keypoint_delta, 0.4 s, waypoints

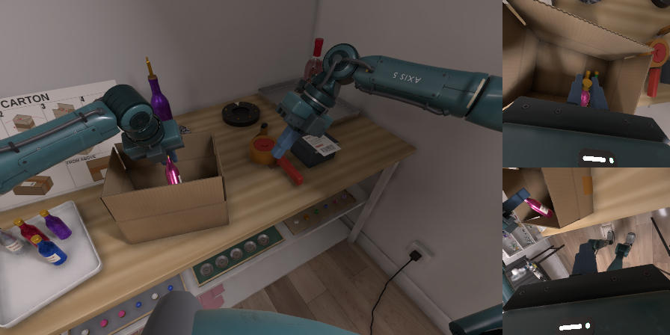R 59 350 413, -53 82 -21, 77 57 29, 0. L -202 402 449, 1 91 42, 95 -13 27, 15. Base. Head -15 44. Camera 1336, 0 69 72, 100 0 0

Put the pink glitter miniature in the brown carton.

R500501500500499501500499501 L503606532467521446495511454 B500500500
